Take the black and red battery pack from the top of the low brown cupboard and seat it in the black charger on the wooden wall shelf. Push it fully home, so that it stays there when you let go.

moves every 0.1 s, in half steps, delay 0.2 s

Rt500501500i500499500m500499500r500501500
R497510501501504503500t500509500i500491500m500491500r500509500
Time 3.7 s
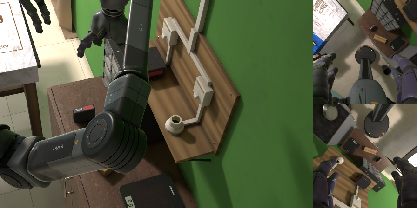C552 R492765496500600500408500540151t522413676i522587676m478587676r478413676e499717391 L421757527500600500592500460151t522588676i522412676m478412676r478588676e317713515

R494528503502510508500t500512500i500488500m500488500r500512500
R490546506505518516500t500511500i500489500m500489500r500511500 L500500500
R488558505505522521500t500508499i500491499m500491499r500509499
R486566504506524523500t500505500i500496500m500496500r500504500
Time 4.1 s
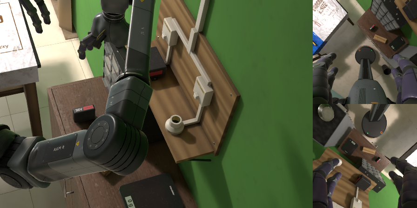C552 R490771497494600502412493547132t522424676i522576676m478576676r478424676e501719390 L420757527500600500592500460151t522588676i522412676m478412676r478588676e317713515

R482570504507526526500t500501500i500500499m500500499r500500499
R479572505506526528500t500504502i500485502m500485502r500515502
R478572504506524528500t500499500i500499500m500499500r500501500
R476572503506524528500t500507501i500487501m500487501r500513501e539574473
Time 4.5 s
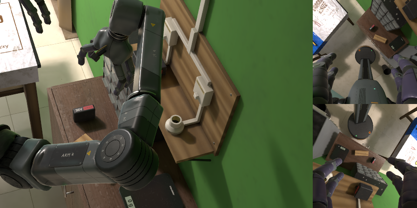C552 R486786499476597509426475562122t522429676i522570676m478570676r478430676e508729386 L421757527500600500592500460151t522588676i522412676m478412676r478588676e317713515

R477572501506524531500t500500499i500506499m500506499r500494499e537580472
R477572501506522531500e529578470
R475572500505522530500t500497499
R472572501503522529500
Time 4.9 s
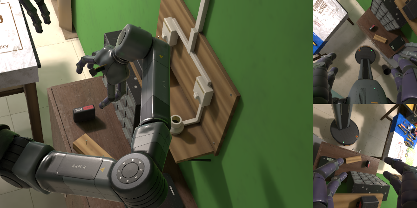C552 R481800499459589518443460572113t522432677i522565677m478565677r478435677e514741382 L420757527500600500592500460151t522588676i522412676m478412676r478588676e317713515

R471570503503522529500
R471572503503522529500
R471574503503524529500
R474574502502524530500
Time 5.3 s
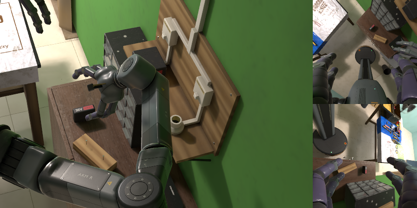C552 R474817500442576529470447579121t522430676i522570676m478570676r478430676e517754375 L421757527500600500592500460151t522588676i522412676m478412676r478588676e317713515

R478574504502524530500
R478574507503524529500
R478576511501524528500
R479576514499526527500
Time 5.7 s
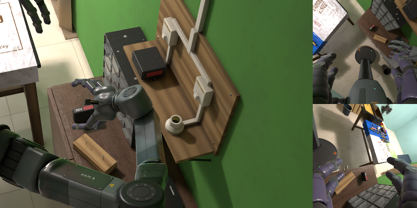C552 R468833502432561542498442581121t522430676i522570676m478570676r478430676e517758374 L421757527500600500592500460151t522588676i522412676m478412676r478588676e317713515

R482576517498526526500
R486578522496526525500
R490578527494528524500
R497578532491530522500
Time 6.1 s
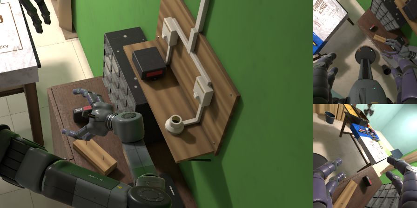C552 R463850507430547554525446580121t522430676i522570676m478570676r478430676e521769377 L420757527500600500592500460151t522588676i522412676m478412676r478588676e317713515

R503580538490532519500
R504578543488532519500
R509576548486532518500
R515574553485530515500
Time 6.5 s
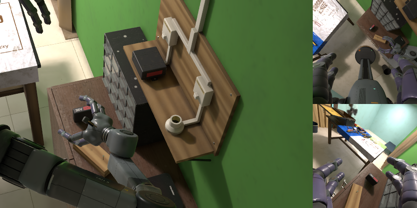C552 R463867515436541566551459575121t522430676i522570676m478570676r478430676e524784383 L421757527500600500592500460151t522588676i522412676m478412676r478588676e317713515

R518574555484530514500
R521574559482532513500
R523574564482532513500
R522576566482532513500
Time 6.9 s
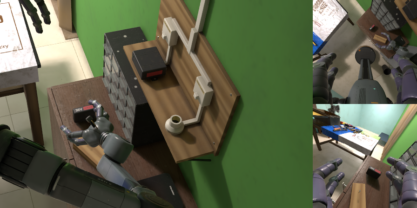C552 R466882525445541573569473567121t522430676i522570676m478570676r478430676e525796388 L421757527500600500592500460151t522588676i522412676m478412676r478588676e317713515

R521578568482534513500
R516574563486532513500
R512568554489528512500
R509558543493522510500
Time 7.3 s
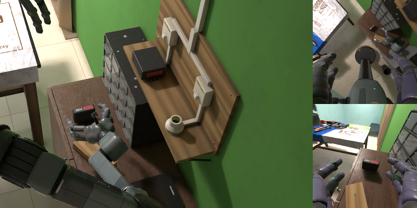C552 R470900540457546578585491552121t522430676i522570676m478570676r478430676e522814396 L421757527500600500592500460151t522588676i522412676m478412676r478588676e317713515

R503548533496518507500
R501532519500512504500
R502512508
R505500503500504500500
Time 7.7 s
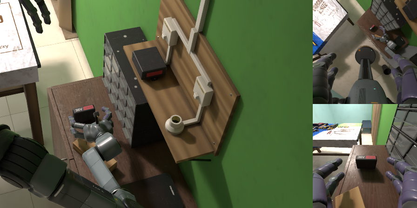C552 R471913548465547581592500539121t522430676i522570676m478570676r478430676e511833400 L421757527500600500592500460151t522588676i522412676m478412676r478588676e317713515

R502498501
hold
hold
hold
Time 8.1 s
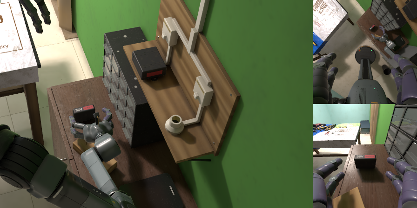C552 R471913549467547582593500538121t522430676i522570676m478570676r478430676e510834399 L421757527500600500592500460151t522588676i522412676m478412676r478588676e317713515

hold
hold
R500498500
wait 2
R501502503t500502500
R495512513t500507500i500496500m500496500r500504500
R490526527
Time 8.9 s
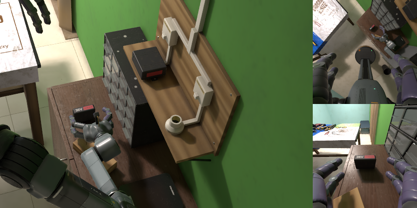C552 R471913549467547582593500538121t522430676i522570676m478570676r478430676e510834399 L421757527500600500592500460151t522588676i522412676m478412676r478588676e317713515

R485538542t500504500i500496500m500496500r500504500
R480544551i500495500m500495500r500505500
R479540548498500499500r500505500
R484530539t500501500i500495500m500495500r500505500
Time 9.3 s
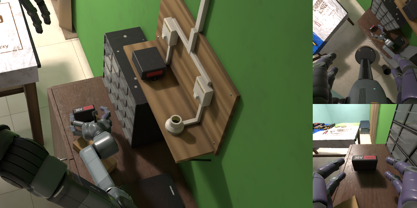C552 R468921557466546582593500538110t522436676i522565676m478565676r478435676e506841409 L421757527500600500592500460151t522588676i522412676m478412676r478588676e317713515

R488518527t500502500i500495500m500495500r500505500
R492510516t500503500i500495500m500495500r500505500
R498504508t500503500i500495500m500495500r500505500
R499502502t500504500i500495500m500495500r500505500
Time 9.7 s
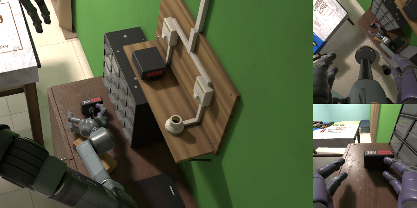C552 R465925564466547582592500538102t522438676i522559676m478559676r478441676e503844416 L421757527500600500592500460151t522588676i522412676m478412676r478588676e317713515

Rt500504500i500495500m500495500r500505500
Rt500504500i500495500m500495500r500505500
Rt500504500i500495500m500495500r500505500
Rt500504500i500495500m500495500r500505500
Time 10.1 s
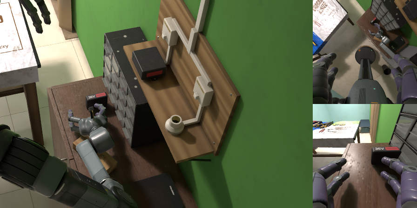C552 R465926564467547582593500538092t522442676i522554676m478554676r478446676e503844416 L421757527500600500592500460151t522588676i522412676m478412676r478588676e317713515

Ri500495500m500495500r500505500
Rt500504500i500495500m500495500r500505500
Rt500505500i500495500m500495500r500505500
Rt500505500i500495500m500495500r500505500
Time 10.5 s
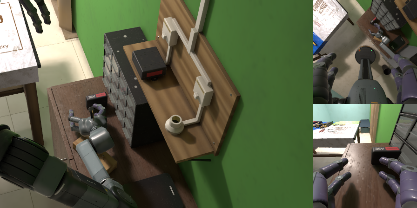C552 R465926564467547582593500538084t522446676i522549676m478549676r478451676e503844416 L421757527500600500592500460151t522588676i522412676m478412676r478588676e317713515

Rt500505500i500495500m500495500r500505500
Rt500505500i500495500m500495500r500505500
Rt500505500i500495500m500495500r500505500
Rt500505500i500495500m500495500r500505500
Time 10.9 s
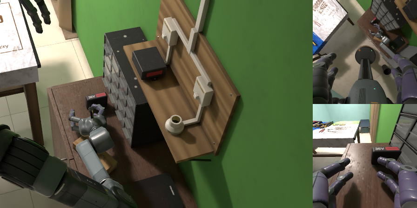C552 R465926564467547582593500538070t522453676i522543676m478543676r478458676e503844416 L421757527500600500592500460151t522588676i522412676m478412676r478588676e317713515

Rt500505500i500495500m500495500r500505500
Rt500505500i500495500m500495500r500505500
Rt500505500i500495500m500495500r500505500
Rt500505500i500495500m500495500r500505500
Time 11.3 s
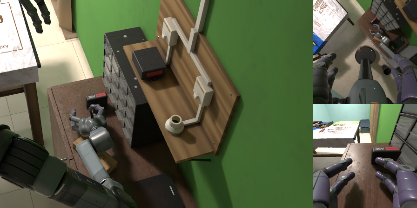C552 R465926564467547582593500538059t522459676i522537676m478537676r478463676e503844416 L421757527500600500592500460151t522588676i522412676m478412676r478588676e317713515

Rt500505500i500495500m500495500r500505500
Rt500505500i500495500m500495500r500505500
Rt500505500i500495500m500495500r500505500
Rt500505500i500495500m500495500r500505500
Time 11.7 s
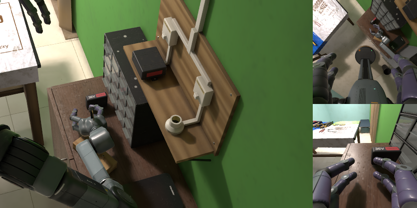C552 R465926564467547582593500538047t522465676i522531676m478531676r478469676e503844416 L421757527500600500592500460151t522588676i522412676m478412676r478588676e317713515

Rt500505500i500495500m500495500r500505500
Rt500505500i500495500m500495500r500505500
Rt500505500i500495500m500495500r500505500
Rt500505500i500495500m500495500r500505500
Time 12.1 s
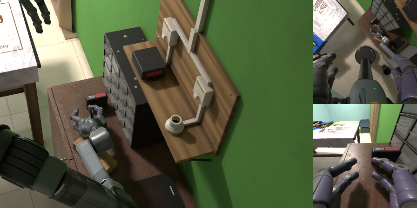C552 R465926564467547582593500538036t522471676i522526676m478526676r478474676e503844416 L421757527500600500592500460151t522588676i522412676m478412676r478588676e317713515

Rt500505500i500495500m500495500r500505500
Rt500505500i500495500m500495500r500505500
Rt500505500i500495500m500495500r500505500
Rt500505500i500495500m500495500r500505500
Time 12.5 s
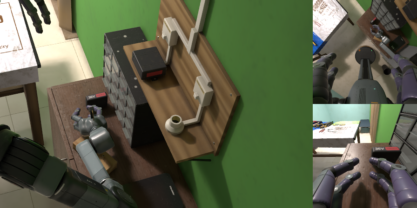C552 R465926564467547582593500538023t522478676i522520676m478520676r478480676e503844416 L421757527500600500592500460151t522588676i522412676m478412676r478588676e317713515

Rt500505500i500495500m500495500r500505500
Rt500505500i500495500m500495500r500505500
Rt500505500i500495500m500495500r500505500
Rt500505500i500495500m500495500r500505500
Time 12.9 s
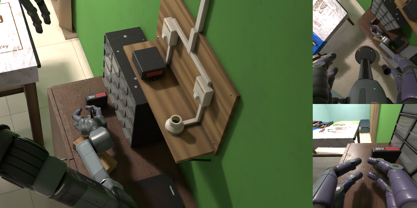C552 R465926564467547582593500538012t522483676i522515676m478515676r478485676e503844416 L421757527500600500592500460151t522588676i522412676m478412676r478588676e317713515

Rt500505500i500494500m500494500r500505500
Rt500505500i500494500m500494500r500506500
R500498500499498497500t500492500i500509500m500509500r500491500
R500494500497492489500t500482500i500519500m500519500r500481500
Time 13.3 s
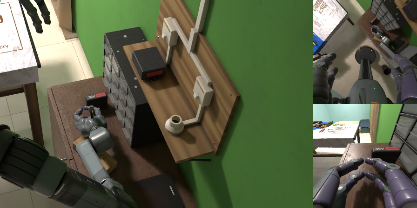C552 R465926564467547582593500538000t522490676i522508676m478509677r478491676e503844416 L421757527500600500592500460151t522588676i522412676m478412676r478588676e317713515

R499490502493488483500t500475499i500527499m500526499r500474499
R500486504490484477500t500477500i500525500m500525500r500475500
R500484504487480473500
R502482505487480473500m500509500
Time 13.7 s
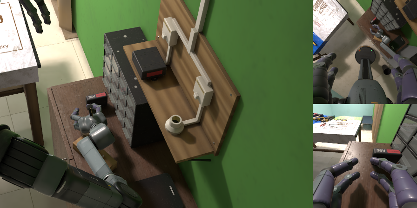C552 R465924565466555577588491546047t522466676i522532676m478532676r478468676e508838421 L421757527500600500592500460151t522588676i522412676m478412676r478588676e317713515

R500484504485480472500
R499484506485480472500
R500482509485480472500
R498484508486480470500
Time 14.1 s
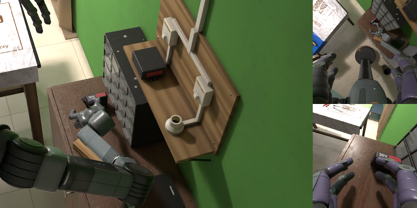C552 R465921566468567567579479558061t522459676i522540676m478540676r478460676e515828429 L421757527500600500592500460151t522588676i522412676m478412676r478588676e317713515

R497482510486478470500
R497484510485478472500e503448558
R498484512485480472500e497452557
R495484513485480472500e492462554
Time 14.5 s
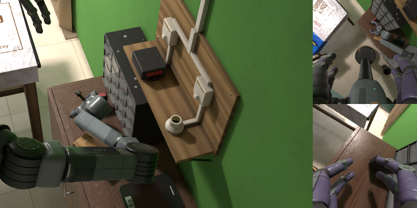C552 R465918567476580555560468573061t522459676i522540676m478541676r478460676e518813444 L421757527500600500592500460151t522588676i522412676m478412676r478588676e317713515

R495484513486480470500e488466553
R496486512486480470500
R497484514487482473500
R497486514487482473500
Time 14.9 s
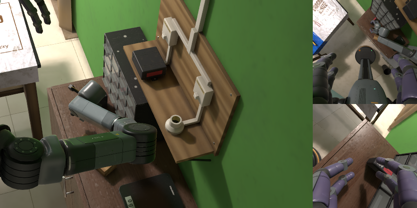C552 R465915569487589543541465584061t522459676i522540676m478541676r478460676e516806455 L421757527500600500592500460151t522588676i522412676m478412676r478588676e317713515

R495488513486480470500
R495488513486480470500
R494488515488480471500
R495490513488480471500
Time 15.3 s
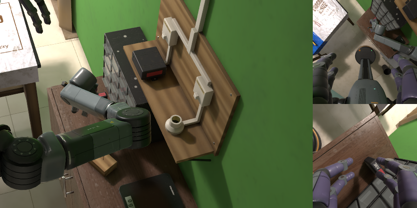C552 R465913572500594535522466591061t522459676i522540676m478541676r478460676e512802463 L421757527500600500592500460151t522588676i522412676m478412676r478588676e317713515

R495490513488482471500e462480550
R496490516488482471500
R496492516486480470500
R495492513486480470500
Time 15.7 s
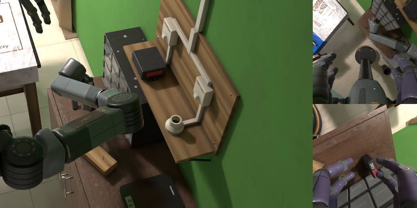C552 R465910575518595527498473596061t522459676i522540676m478541676r478460676e503797475 L421757527500600500592500460151t522588676i522412676m478412676r478588676e317713515

R495492513488482471500
R495494513488482471500
R495496513488480471500
R495496513489482474500e454494532
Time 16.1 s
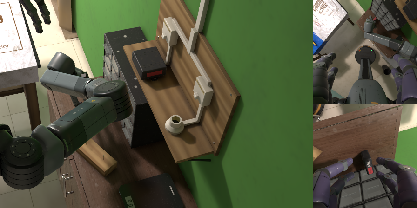C552 R464909578533592522481483597061t522459676i522540676m478541676r478460676e496796482 L420757527500600500592500460151t522588676i522412676m478412676r478588676e317713515

R497498510490484477500
R497496510491486479500
R499500506494490486500
R499500502
